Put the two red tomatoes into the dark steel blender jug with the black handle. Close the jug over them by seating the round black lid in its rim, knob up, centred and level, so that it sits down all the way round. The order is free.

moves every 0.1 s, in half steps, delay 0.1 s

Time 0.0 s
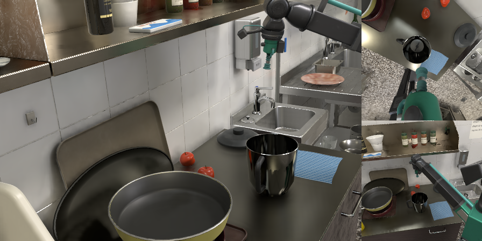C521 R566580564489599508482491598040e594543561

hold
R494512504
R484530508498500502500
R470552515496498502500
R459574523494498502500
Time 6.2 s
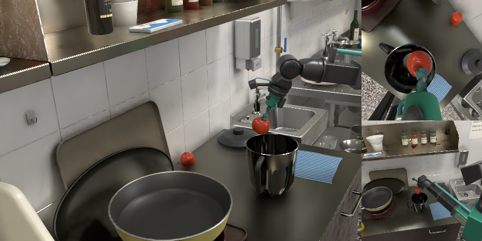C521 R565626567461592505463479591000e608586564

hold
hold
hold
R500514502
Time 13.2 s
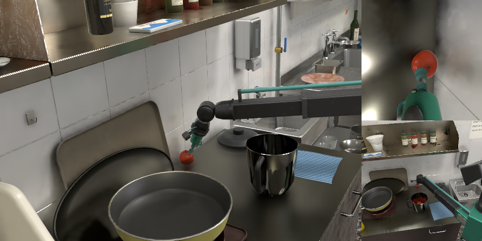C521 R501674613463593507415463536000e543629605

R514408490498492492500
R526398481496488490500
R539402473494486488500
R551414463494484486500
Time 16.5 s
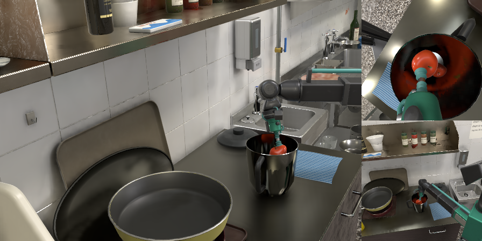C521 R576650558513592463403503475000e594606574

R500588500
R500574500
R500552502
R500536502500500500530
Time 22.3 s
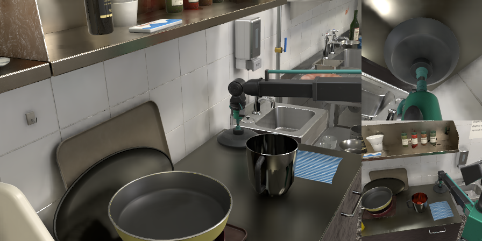C521 R555674664500600500404500471000e578624653

hold
hold
R500478500
R500454498
R504426486500498500500
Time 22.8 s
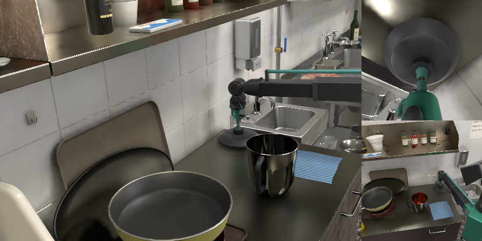C521 R555672664500600500404500471000e578623653

R505408472500496500500
R507406456500492500500
R509412440500490500500
R510424426500488500500
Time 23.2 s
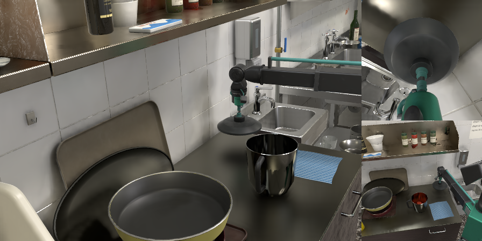C521 R556654659500600500405500468000e579607648

R512432416500488500500
R514442408500488500500
R516448406500488500500
R516454400500486500500
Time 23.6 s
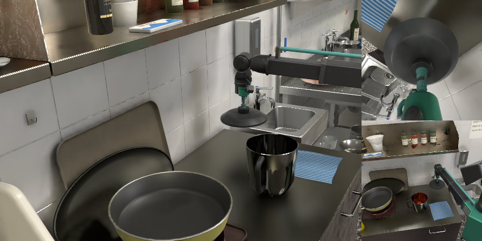C521 R559640641500600500408500460000e582594632

R514456400500484500500
R516458400498484500500
R516460402498486500500
R516460402500486500500
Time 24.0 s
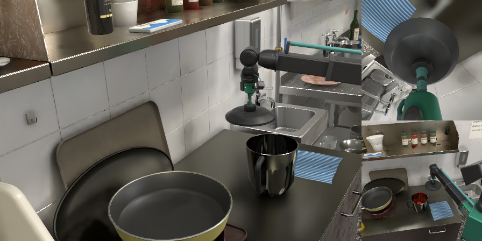C521 R562630620500600500414500450000e586586613

R514458398500486500500
R514458400500486500500
R516460402500486500500
R516464400500488500500
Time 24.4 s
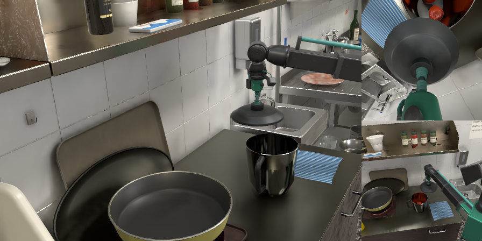C521 R566621595500600500420500440000e590577589

R516468398498488500500
R516480394498488500500
R516494398500490500500
R512522418500492500500
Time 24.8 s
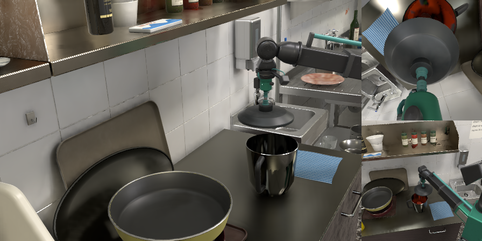C521 R568616576500600500425500434000e593573574

R509546438500494500500
R505556464
R504550486
R500526498
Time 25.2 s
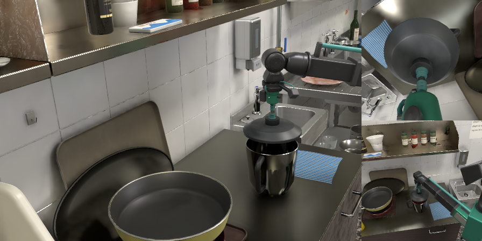C521 R570624562500600500428500431000e595580562

R500508502
hold
hold
R500498500
R500504498
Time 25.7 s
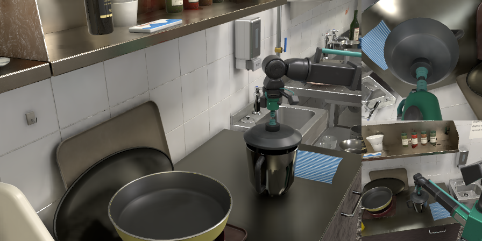C521 R571627562500600500428500431000e595583562

R500508496
R498510496
R498508498
R500510498
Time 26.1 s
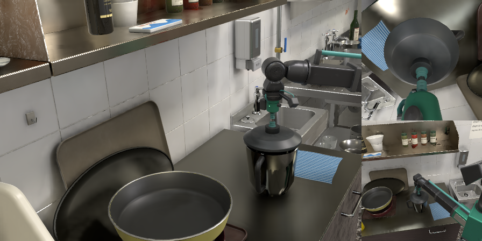C521 R570629561500600500428500431000e595585561

R500510500
R500510500
R500510500
R502512500
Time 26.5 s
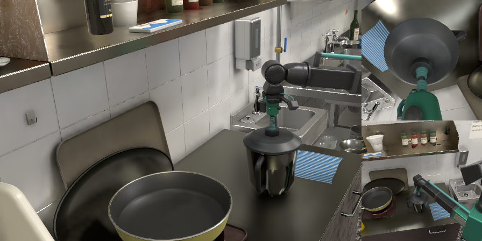C521 R570631561500600500428500431000e595587561

R502510500
R500510500
hold
R500498500
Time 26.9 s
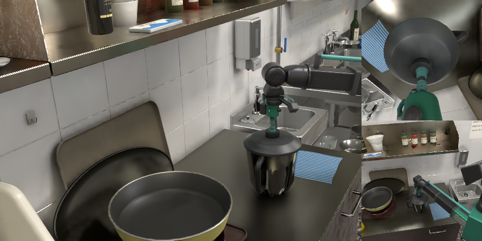C521 R570633561500600500428500431000e595588561

hold
hold
hold
hold
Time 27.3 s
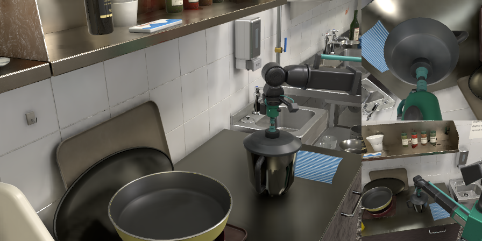C521 R570633561500600500428500431000e595588561

hold
R500500500500500500530
hold
hold
hold
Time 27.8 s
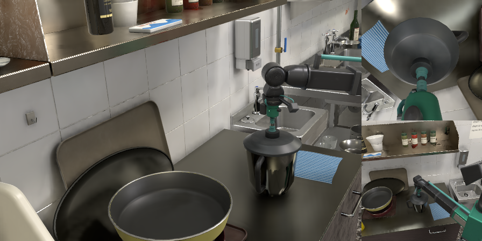C521 R570633561500600500428500431000e595588561

hold
hold
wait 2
R500496500
R500486500
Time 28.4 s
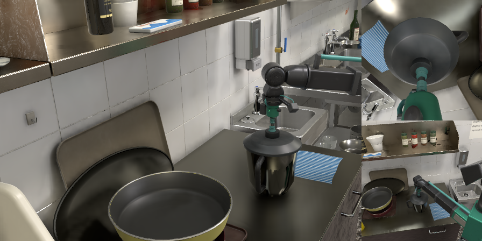C521 R570633561500600500428500431040e595588561

R502470500
R506450502500498506500
R514436502498498512500
R532430501498500522500
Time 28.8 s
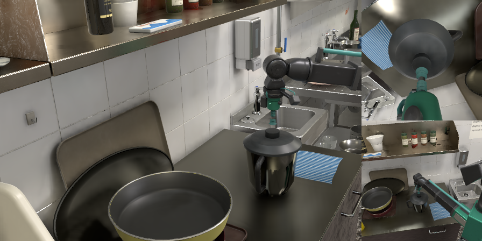C521 R571625561497600500429498430040e596583561

R548436501499502530500
R562448501501500532500
R562462501501500528500
R550472501500500520500
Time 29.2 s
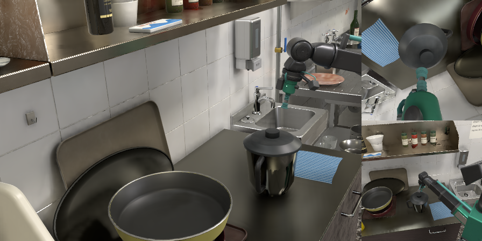C521 R582612561476597500430483430040e614573562

R534482501500500512500
hold
R504498500
hold
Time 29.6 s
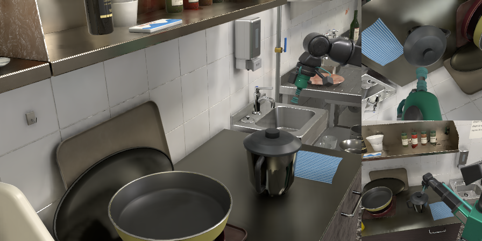C521 R588609561469595500432478430040e627571562

hold
hold
hold
hold
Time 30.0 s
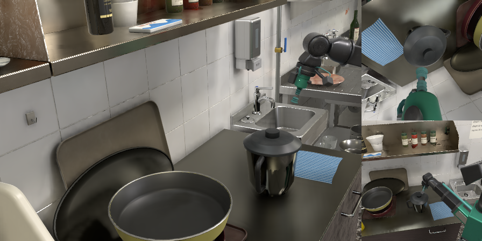C521 R588609561469595500432478430040e626571562

hold
hold
hold
hold
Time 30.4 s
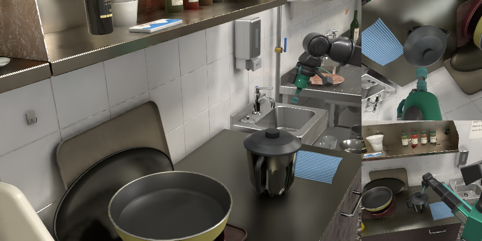C521 R588609561469595500432478430040e626571562

done
